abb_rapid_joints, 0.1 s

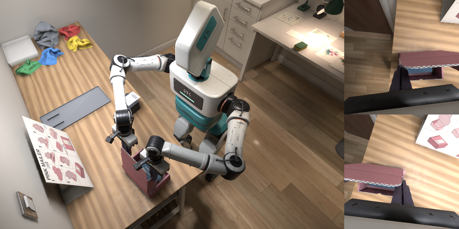R joints 116 11 -109 76 -70 79 58, 539 -34 174, 16 0 -99, 4 -100 0, 2. L joints 98 34 -82 91 -91 97 64, 525 157 172, 16 1 -99, 11 -99 1, 2. Torso joints 298. Base. Camera 688 494 1157, -39 -44 -81, -73 69 -3
T_ROB_R: MoveAbsJ [115.9,11.4,-108.9,76.5,-70.1,79.1,58.2], vmax, fine, tool0;
T_ROB_R: g_MoveTo 2.0;
T_ROB_L: MoveAbsJ [98.2,33.6,-82.5,91.5,-90.9,97.4,63.8], vmax, fine, tool0;
T_ROB_L: g_MoveTo 2.0;
Set_torso [298.2];
Set_base [0.0,0.0,0.0];

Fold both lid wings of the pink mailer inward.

T_ROB_R: MoveAbsJ [120.7,16.1,-113.2,97.1,-82.6,67.9,76.0], vmax, fine, tool0;
T_ROB_R: g_MoveTo 0.3;
T_ROB_L: MoveAbsJ [97.2,40.1,-84.1,110.1,-101.3,92.0,75.2], vmax, fine, tool0;
T_ROB_L: g_MoveTo 0.0;
